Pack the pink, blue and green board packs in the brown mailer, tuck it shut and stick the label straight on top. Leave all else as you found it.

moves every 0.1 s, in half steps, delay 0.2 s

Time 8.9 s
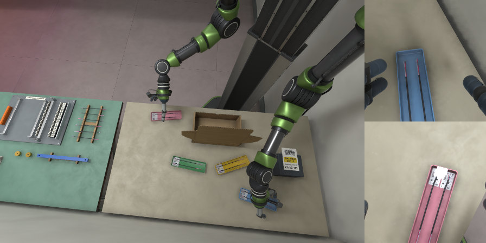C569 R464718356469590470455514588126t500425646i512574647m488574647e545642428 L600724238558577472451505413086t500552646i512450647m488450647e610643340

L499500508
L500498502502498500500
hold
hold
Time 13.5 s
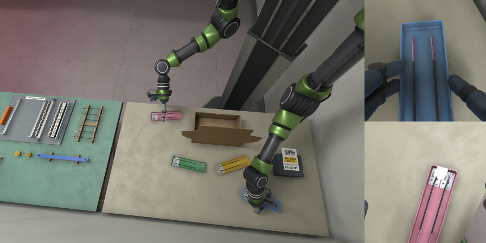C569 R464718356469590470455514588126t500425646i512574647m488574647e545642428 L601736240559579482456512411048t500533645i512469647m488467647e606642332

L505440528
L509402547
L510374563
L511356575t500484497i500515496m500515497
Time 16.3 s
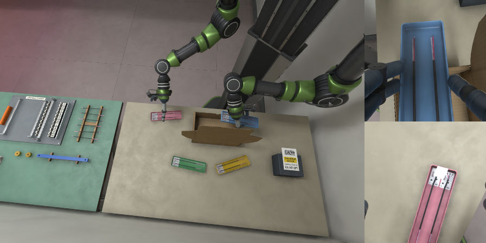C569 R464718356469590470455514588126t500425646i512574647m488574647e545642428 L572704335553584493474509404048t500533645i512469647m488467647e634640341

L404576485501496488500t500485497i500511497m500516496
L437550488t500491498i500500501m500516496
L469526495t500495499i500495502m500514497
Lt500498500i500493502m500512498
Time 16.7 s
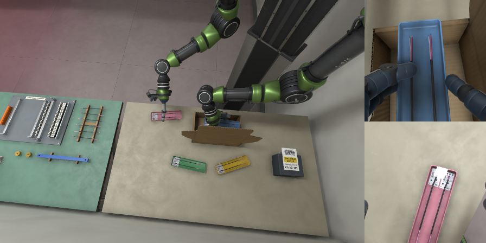C569 R464719356469590470455514588126t500425646i512574647m488574647e545642428 L553719333561579495478512403040t500530645i512483643m488464647e606643345

L502502500t500498500m500510498
L502500500t500498500i500497501
Lt500496500i500501500
L500502500t500493499i500503499m500510498
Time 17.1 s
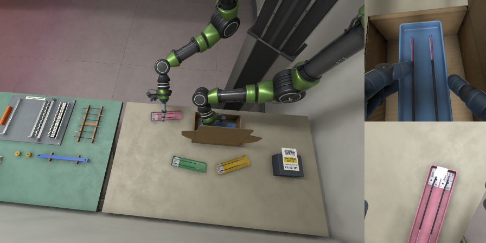C569 R464718356469590470455514588126t500425646i512574647m488574647e545642428 L551722332561579496478512403045t500533645i512477645m488465647e599642346

L500516500t500492499i500504499
L502532502t500490498i500504499m500511498
L502550502i500502500m500512499
L502564502t500492498
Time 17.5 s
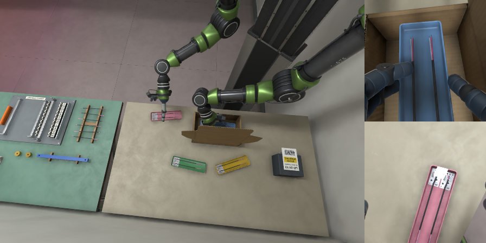C569 R464719356469590470455514588126t500425646i512574647m488574647e545642428 L550723332561579495478512403044t500533646i512479644m488466646e599642346

L502572500t500494499i500499501m500511499
L502572500t500495499i500498500m500511498
L502562500t500496500m500510499
L502548502t500497500i500497501
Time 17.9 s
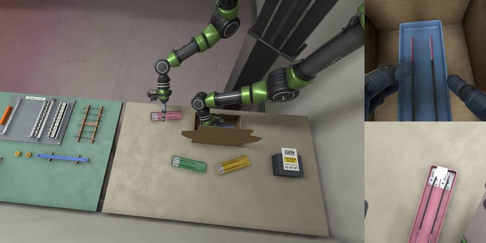C569 R464718356469590470455514588126t500425646i512574647m488574647e545642428 L550734332562579495478512403043t500532645i512480645m488465647e593641346

L502534502i500496501
L502522502t500494499m500510498
L502512500m500509498
Li500499500
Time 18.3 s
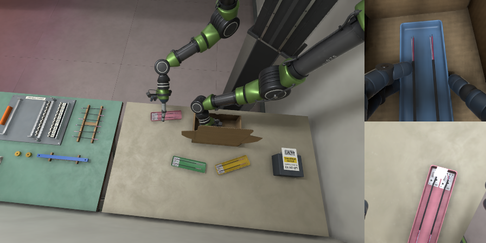C569 R464718356469590470455514588126t500425646i512574647m488574647e545642428 L550742332562579495478512403045t500534646i512477645m488466647e585639347

Lt500493499i500501500m500510498
Lt500492499m500511498
Li500502500
hold
Lt500496499i500501500m500506499
Lt500501500i500501500m500501500
Lt500502500i500498500m500499500
Lt500503500i500497500m500497500
Lt500504500i500495500m500496500
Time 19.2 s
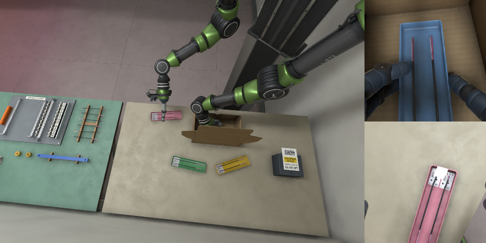C569 R464718356469590470455514588126t500425646i512574647m488574647e545642428 L550743332561579496478512403048t500535646i512475645m488464647e583638347

Lt500509500i500486501m500492500
Lt500515500i500478501m500490500
Lt500516500i500482501m500494500
L504502500t500514499i500491500
Lt500511499
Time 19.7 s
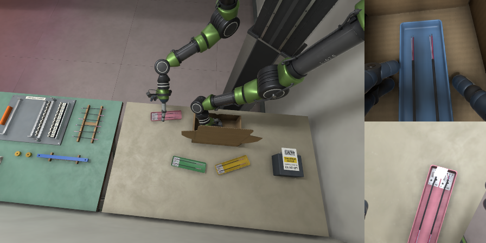C569 R464718356469590470455514588126t500425646i512574647m488574647e545642428 L550743332561579495478511403067t500542645i512459647m488456647e583638347

Li500501500
hold
L504494500t500504500
L504480500
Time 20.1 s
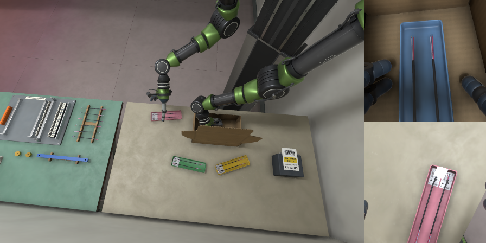C569 R464718356469590470455514588126t500425646i512574647m488574647e545642428 L550743332561579495478511403078t500550645i512455646m488455647e583638347

L504452500t500500501
L502418500t500494501
L504396502500506496500t500493500
L504390504497520490500t500494500
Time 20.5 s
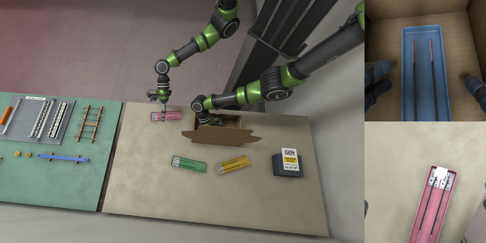C569 R464719356469590470455514588126t500425646i512574647m488574647e545642428 L550738332561579495478511403081t500553645i512455646m488455647e587639347

L507402509496538482500
L509420515494552478500
L514438523494560474500
L519450530491564473500
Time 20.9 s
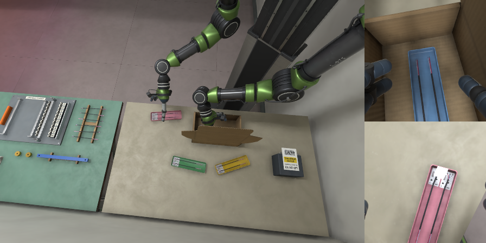C569 R464718356469590470455514588126t500425646i512574647m488574647e545642428 L551722333564576486466512407074t500547645i512455647m488455647e598642346

L521456534491564473500
L524458536491566473500
L521460532494560474500
L517462529494550480500
